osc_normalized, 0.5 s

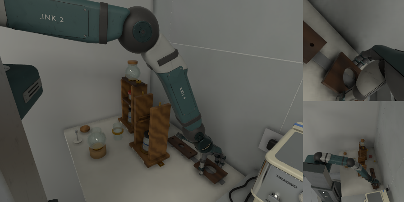R 64 -648 23, -15 -3 -99, 19 -98 0, 76, tips 15 0 125, 22 90 125, 4 92 125. Base. Camera -341 -252 540, 87 -28 -41, -29 -96 4

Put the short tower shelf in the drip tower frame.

[-0.001, 0.015, 0.122, 0.000, 0.000, 0.000, -0.28, 0.000, 0.000, 0.000, -0.005, -0.006, -0.001, -0.001, -0.010, 0.003, 0.000, 0.000, 0.000]
